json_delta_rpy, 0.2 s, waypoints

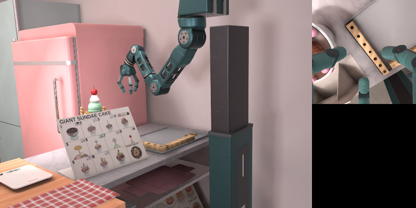R 566 -67 335, 4 -10 -99, -93 -36 0, 60, tips 0 -38 152, 33 19 152, -33 19 153. Base. Camera -756 1314 563, 62 -76 -16, -78 -63 -4

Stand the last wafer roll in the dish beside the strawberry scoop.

{"arm": {"position": {"x": -26.5, "y": -31.9, "z": -12.2}, "rotation": {"roll": 0.0, "pitch": 0.5, "yaw": -2.1}, "grip": 0.41, "thumb": {"thumb_x": 0.0, "thumb_y": -0.1, "thumb_z": 0.0}, "index": {"index_x": -0.1, "index_y": 0.3, "index_z": -0.1}, "middle": {"middle_x": -0.1, "middle_y": 0.0, "middle_z": -0.1}}, "base": {"forward": 0.2, "left": 0.0, "turn_left": 0.0}}
